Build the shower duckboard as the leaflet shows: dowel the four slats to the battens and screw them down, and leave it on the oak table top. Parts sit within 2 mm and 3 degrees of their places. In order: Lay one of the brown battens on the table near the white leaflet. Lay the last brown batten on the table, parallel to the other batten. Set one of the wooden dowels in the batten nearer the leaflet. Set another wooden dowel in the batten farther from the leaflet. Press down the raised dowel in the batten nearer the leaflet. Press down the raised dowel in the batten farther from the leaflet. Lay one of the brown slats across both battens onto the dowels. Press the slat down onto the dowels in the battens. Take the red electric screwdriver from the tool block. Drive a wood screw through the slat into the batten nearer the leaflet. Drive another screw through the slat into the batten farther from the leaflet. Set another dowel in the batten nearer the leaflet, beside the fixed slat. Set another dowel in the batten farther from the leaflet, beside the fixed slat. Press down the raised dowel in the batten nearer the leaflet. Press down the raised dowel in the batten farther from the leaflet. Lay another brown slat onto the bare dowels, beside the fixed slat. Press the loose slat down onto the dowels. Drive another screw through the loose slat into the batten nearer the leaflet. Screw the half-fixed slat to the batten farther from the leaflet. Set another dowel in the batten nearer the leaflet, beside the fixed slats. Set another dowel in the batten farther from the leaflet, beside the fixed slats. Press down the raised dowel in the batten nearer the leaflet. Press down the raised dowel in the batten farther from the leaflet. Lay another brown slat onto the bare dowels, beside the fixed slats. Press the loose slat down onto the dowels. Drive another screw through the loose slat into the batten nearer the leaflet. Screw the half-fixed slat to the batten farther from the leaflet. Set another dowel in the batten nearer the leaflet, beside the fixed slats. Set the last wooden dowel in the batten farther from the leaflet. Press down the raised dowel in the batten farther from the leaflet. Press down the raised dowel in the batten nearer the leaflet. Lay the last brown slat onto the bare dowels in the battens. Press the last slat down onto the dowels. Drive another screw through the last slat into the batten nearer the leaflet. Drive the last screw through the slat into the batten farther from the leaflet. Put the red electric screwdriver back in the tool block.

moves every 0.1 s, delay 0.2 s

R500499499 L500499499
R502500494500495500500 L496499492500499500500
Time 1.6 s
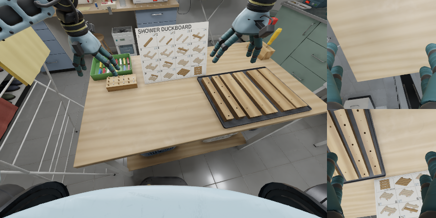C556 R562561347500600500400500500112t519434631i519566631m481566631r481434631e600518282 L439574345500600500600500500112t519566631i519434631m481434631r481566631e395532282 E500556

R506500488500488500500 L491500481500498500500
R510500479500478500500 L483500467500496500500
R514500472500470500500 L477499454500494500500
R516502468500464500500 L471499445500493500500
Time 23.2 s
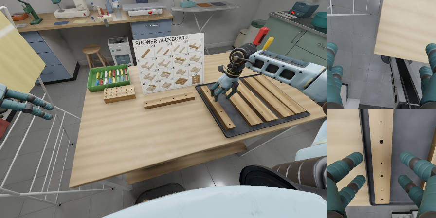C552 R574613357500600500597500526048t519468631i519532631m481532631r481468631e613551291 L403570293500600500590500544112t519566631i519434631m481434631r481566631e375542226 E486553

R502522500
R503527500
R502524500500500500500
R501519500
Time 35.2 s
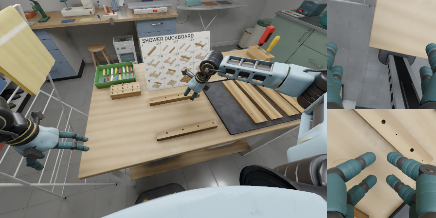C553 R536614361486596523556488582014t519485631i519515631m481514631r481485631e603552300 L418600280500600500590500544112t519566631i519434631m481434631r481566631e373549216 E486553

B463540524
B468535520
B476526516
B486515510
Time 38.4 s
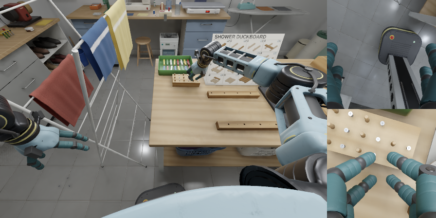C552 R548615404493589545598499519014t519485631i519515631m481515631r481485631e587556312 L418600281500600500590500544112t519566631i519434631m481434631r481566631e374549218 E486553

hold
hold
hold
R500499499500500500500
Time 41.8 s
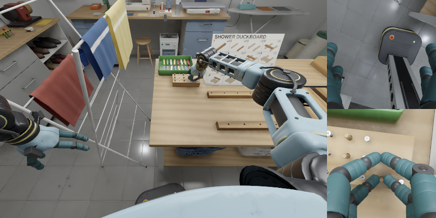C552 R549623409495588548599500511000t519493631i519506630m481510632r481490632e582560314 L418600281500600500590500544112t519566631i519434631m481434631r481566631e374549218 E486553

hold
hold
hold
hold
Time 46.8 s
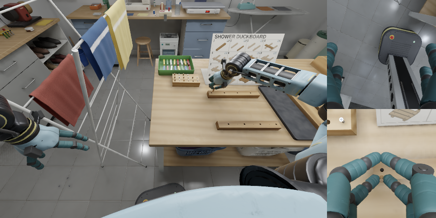C552 R574616382501588548600500497000t519493631i519506630m481510632r481490632e612554291 L418600281500600500590500544112t519566631i519434631m481434631r481566631e374549219 E486553

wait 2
R501498501500501501500
R501498502
R501498502
hold
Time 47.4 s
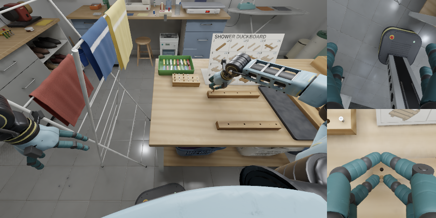C552 R574616382501588548600500497000t519493631i519506630m481510632r481490632e613554291 L418600281500600500590500544112t519566631i519434631m481434631r481566631e374549219 E486553

hold
hold
R499500497
R499500496
R499501496
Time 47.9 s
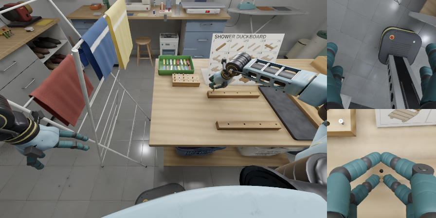C552 R574615382501588548600500497000t519493631i519506630m481510632r481490632e613554291 L418600281500600500590500544112t519566631i519434631m481434631r481566631e374549219 E486553

hold
hold
R500499499
hold
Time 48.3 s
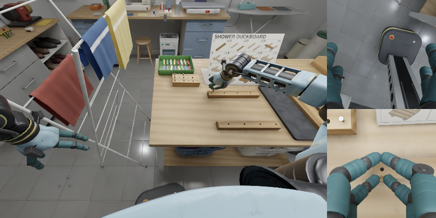C552 R574616382501588548600500497000t519493631i519506630m481510632r481490632e613554291 L418600281500600500590500544112t519566631i519434631m481434631r481566631e374549219 E486553

hold
R500498501
R501497502
R501497502
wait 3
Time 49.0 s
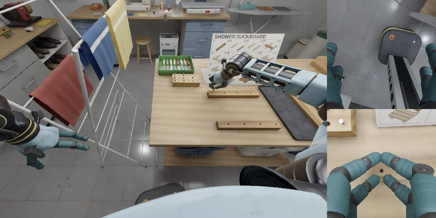C552 R575615383501588548600500497000t519493631i519506630m481510632r481490632e612554291 L418600281500600500590500544112t519566631i519434631m481434631r481566631e374549219 E486553

R499501497
R498502495501499499500
hold
hold
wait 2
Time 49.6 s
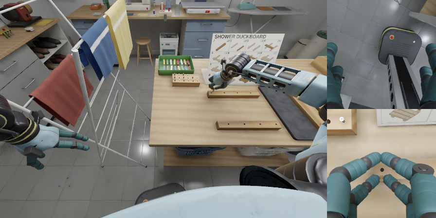C552 R574616382502587549600499498000t519493631i519506630m481510632r481490632e613554291 L418600281500600500590500544112t519566631i519434631m481434631r481566631e374549219 E486553

R501502503
R502505507
R501507507
R500507503
R500505500
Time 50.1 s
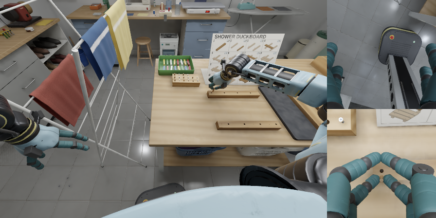C552 R574617383502587549600499498000t519493631i519506630m481510632r481490632e612554291 L418600281500600500590500544112t519566631i519434631m481434631r481566631e374549219 E486553

hold
hold
hold
R500501500
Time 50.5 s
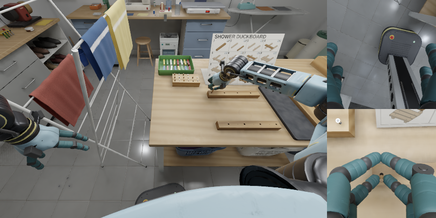C552 R574619384502587549600499498000t519493631i519506630m481510632r481490632e611555292 L418600281500600500590500544112t519566631i519434631m481434631r481566631e374549219 E486553

R500503502
R500505501
R500505500
R500505499
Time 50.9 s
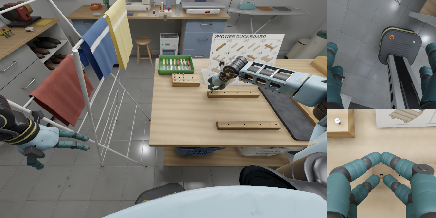C552 R574620385502587549600499498000t519493631i519506630m481510632r481490632e611555293 L418600281500600500590500544112t519566631i519434631m481434631r481566631e374549219 E486553

R500505499
hold
hold
hold
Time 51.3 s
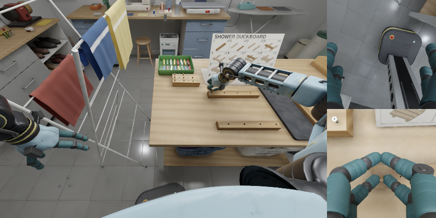C552 R574622385502587549600499498000t519493631i519506630m481510632r481490632e611556293 L418600281500600500590500544112t519566631i519434631m481434631r481566631e374549219 E486553

R500499499
R501497499
R500494499
R500492499
R500490499
R500490499i500498499m500494498r500506498
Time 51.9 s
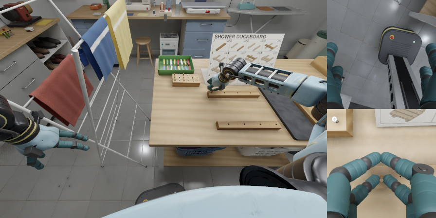C552 R575621385502587548600499498000t519493631i519506630m481510632r481490632e611555293 L418600281500600500590500544112t519566631i519434631m481434631r481566631e374549219 E486553

R500492499t500501500r500505498
Ri500499500m500495498
Rm500495498r500504499
Rr500503499
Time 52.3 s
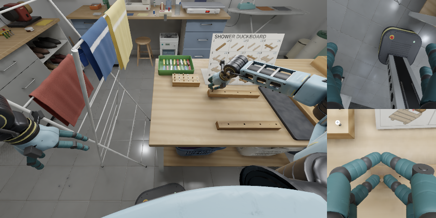C552 R575618385502587549600499498000t519493631i519506630m481510632r481490632e611555293 L418600281500600500590500544112t519566631i519434631m481434631r481566631e374549219 E486553

hold
R499498499
R493493502t500499500i500501500m500501500r500499500
R485487507500498500500t500495500i500505500m500505500r500495500
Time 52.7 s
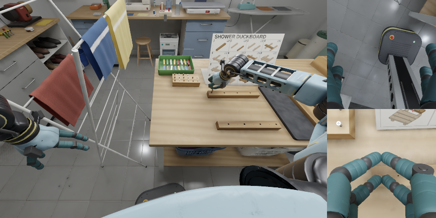C552 R575618385502587549600499498000t519493631i519507631m481507631r481493631e611555293 L418600281500600500590500544112t519566631i519434631m481434631r481566631e374549219 E486553

R472488516499496500500t500493500i500508500m500507500r500493500e481497522
R459492525500494500500t500494500m500507500r500493500e471496531
R449496531500493500500e462500535
R444498533500492500500m500502500e456502535
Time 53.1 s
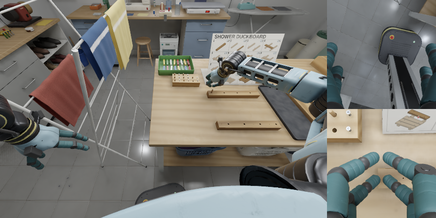C552 R570615387501588548600499500006t519488631i519511631m481511631r481489631e608554296 L418600281500600500590500544112t519566631i519434631m481434631r481566631e374550219 E486553

R443498532500492500500
R446499530501492500500
R452499527501493501500
R460499522501495501500
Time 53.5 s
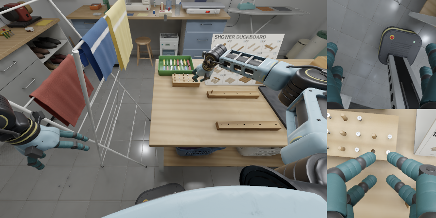C552 R552615399496588547600500509014t519485631i519515631m481515631r481485631e594555308 L418601281500600500590500544112t519566631i519434631m481434631r481566631e374550218 E486553

R471499516501496500500
R480499511501497500500
R489499506
hold
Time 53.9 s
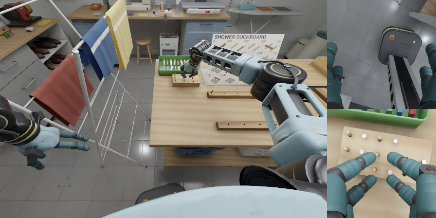C552 R536615408492588546599500516014t519485631i519515631m481515631r481485631e577556316 L418601281500600500590500544112t519566631i519434631m481434631r481566631e375550218 E486553

hold
hold
hold
hold
hold
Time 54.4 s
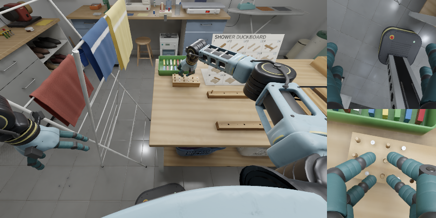C552 R533615409492588547598500517014t519485631i519515631m481515631r481485631e575557316 L418601281500600500590500544112t519566631i519434631m481434631r481566631e374550218 E486553

R502499499
hold
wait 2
R501508498
R501516498
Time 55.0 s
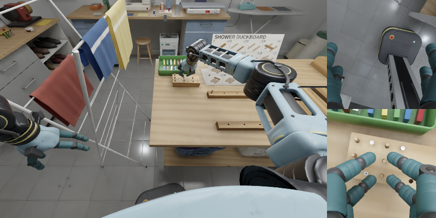C552 R534615409492588547598500517014t519485631i519515631m481515631r481485631e575557316 L418601281500600500590500544112t519566631i519434631m481434631r481566631e374550218 E486553

R501519499
R500515499
R500511499
R500509498
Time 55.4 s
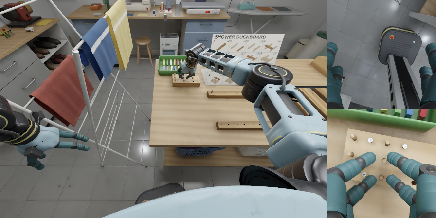C552 R534620409492588547598500517014t519485631i519515631m481515631r481485631e574559316 L418601281500600500590500544112t519566631i519434631m481434631r481566631e374550218 E486553

R500506498
hold
hold
hold
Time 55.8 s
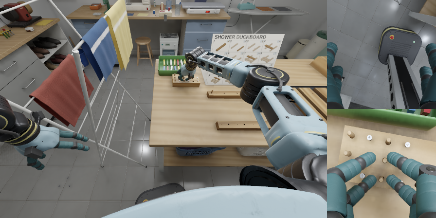C552 R534623409492588547598500517014t519485631i519515631m481515631r481485631e574560316 L418601281500600500590500544112t519566631i519434631m481434631r481566631e374550218 E486553

R501499499
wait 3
Rt500504500i500495500m500495500r500504500
hold
Rt500505500i500495500m500495500r500504500
Rt500505500i500495500m500495500r500505500
Rt500505500i500495500m500495500
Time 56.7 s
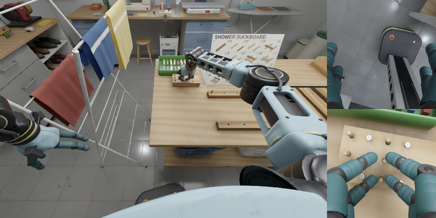C552 R534623409492588547598500517007t519489631i519511631m481511631r481488631e574560316 L418601281500600500590500544112t519566631i519434631m481434631r481566631e374550218 E486553

Rt500505500i500495500m500500499r500499500
Rt500501499i500497499m500496498r500504498
Rt500504498i500493496m500490496r500510496
Rt500501499i500496498m500494498r500506498
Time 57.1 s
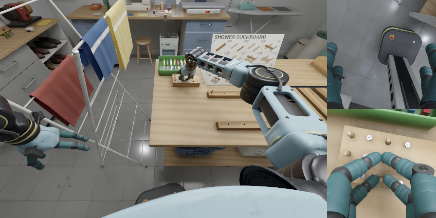C552 R534623409492588547598500517000t519494631i519507632m481510631r481488632e574560316 L418601281500600500590500544112t519566631i519434631m481434631r481566631e375550218 E486553

Rt500501499i500497498
hold
hold
hold
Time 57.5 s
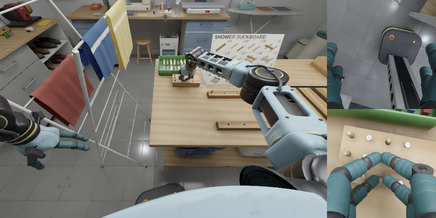C552 R534623409492588547598500517000t519493631i519506631m481509631r481489631e574560316 L418601281500600500590500544112t519566631i519434631m481434631r481566631e374550218 E486553

hold
hold
E495500
E475500
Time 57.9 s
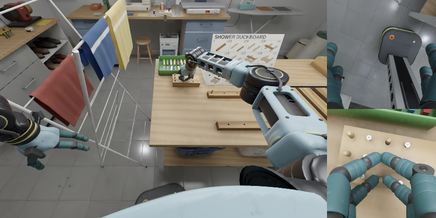C552 R534623409492588547598500517000t519493630i519506630m481509631r481489631e574560316 L418601281500600500590500544112t519566631i519434631m481434631r481566631e374550218 E486553

E449500
E431500
E435500
E457500
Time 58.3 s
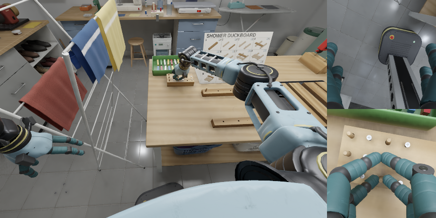C552 R511623412486588546596500530000t519493630i519506630m481509631r481489631e563560325 L413601270500600500584500555112t519566631i519434631m481434631r481566631e377550203 E479553

hold
hold
hold
hold
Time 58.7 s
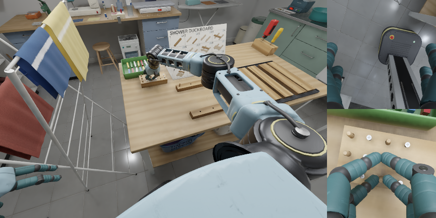C552 R478623411478588542588500547000t519493630i519506630m481509631r481489631e544560334 L407601253500600500572500569112t519566631i519434631m481434631r481566631e385550180 E468553

hold
hold
hold
hold
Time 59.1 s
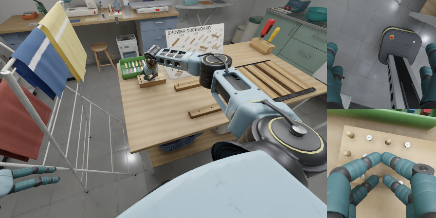C552 R477623411477588542588500547000t519493630i519506630m481509631r481489631e544560335 L407601253500600500572500570112t519566631i519434631m481434631r481566631e385550179 E468553

hold
hold
hold
hold
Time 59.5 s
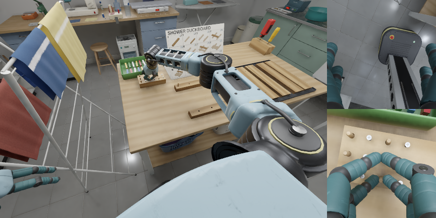C552 R477623411477588542588500547000t519493630i519506630m481509631r481489631e544560335 L407601253500600500572500570112t519566631i519434631m481434631r481566631e385550179 E468553

hold
hold
R501494499
R501488499
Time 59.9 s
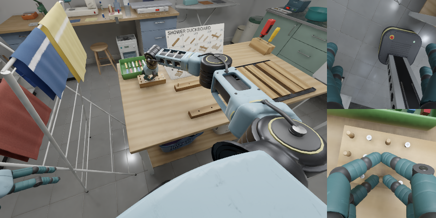C552 R477623411477588542588500547000t519493630i519506630m481509631r481489631e544560335 L407601253500600500572500570112t519566631i519434631m481434631r481566631e385550179 E468553

R501482499
R502478498
R506472494500499500500
R513468487500498500500
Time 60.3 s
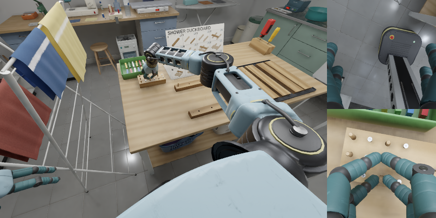C552 R477619410477588542588500547000t519493630i519506630m481509631r481489631e545558335 L407601253500600500572500570112t519566631i519434631m481434631r481566631e385550179 E468553

R528475473500495500500
R542486459500492500500
R552496449499490500500
R556499444499490500500
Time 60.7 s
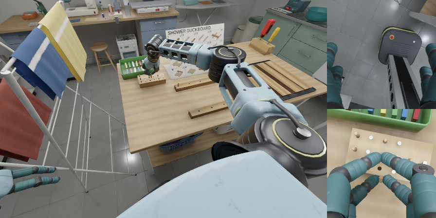C552 R483610405476588542586500550000t519493630i519506630m481509631r481489631e561554334 L407601253500600500572500570112t519566631i519434631m481434631r481566631e385550179 E468553

R556500443498490500500
R556501443498489500500
R555501443498489500500
R556501443498489500500
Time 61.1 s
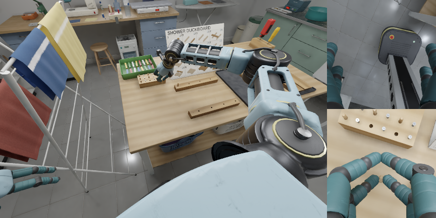C552 R501609386471587539580499560000t519493630i519506630m481509631r481489631e586553324 L407600253500600500572500570112t519566631i519434631m481434631r481566631e384550179 E468553

R557501444498489500500
R558501445499489499500e548498434
R559505448499490499500e541500429 Le499504501
R558509452499490499500e533499427
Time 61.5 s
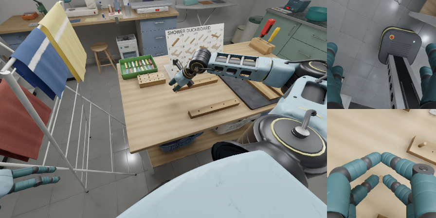C552 R521609367466587535571500570000t519493630i519506630m481509631r481489631e606552304 L407601253500600500572500570112t519566631i519434631m481434631r481566631e384550180 E468553

R553513461498491500500e523498434
R546517470498492500500e514497446
R535516479499494500500
R525513487499495500500
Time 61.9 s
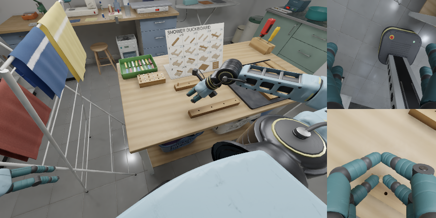C552 R539611353463587532564499577000t519493630i519506630m481509631r481489631e615551285 L407600253500600500572500570112t519566631i519434631m481434631r481566631e384549180 E468553

R514507493
R507503496
hold
hold
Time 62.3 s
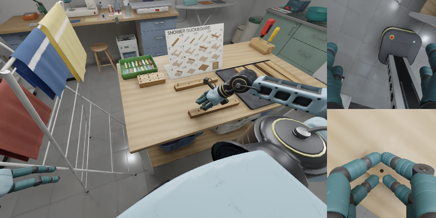C552 R549616347461588528558500581000t519493630i519506630m481509631r481489631e617551273 L407600253500600500572500570112t519566631i519434631m481434631r481566631e384550180 E468553

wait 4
R499500499
hold
hold
hold
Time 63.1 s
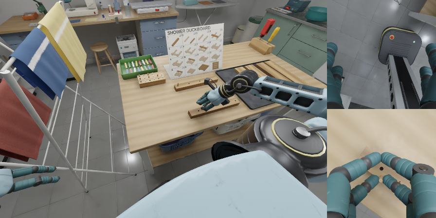C552 R549616347461588528558500581000t519493630i519506630m481509631r481489631e617551273 L407600253500600500572500570112t519566631i519434631m481434631r481566631e384550180 E468553

R497502503
R493504506
R493506505
R496507503
